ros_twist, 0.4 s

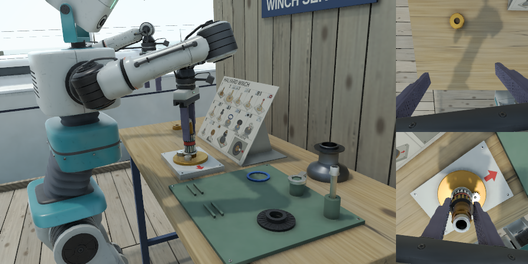R 383 -80 101, 0 0 -100, -78 -63 0, 42. L 450 379 219, 0 0 -100, 0 -100 0, 128. Base. Camera -129 -1034 429, 48 83 -28, 86 -51 -5

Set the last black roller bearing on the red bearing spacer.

right_twist: {linear: {x: -0.001, y: 0.000, z: 0.000}, angular: {x: 0.00, y: 0.00, z: 0.00}}
right_gripper: {position: 0.054}
left_twist: {linear: {x: 0.000, y: 0.000, z: 0.000}, angular: {x: 0.00, y: 0.00, z: 0.00}}
left_gripper: {position: 0.128}
cmd_vel: {linear: {x: 0.000, y: 0.000}, angular: {z: 0.000}}
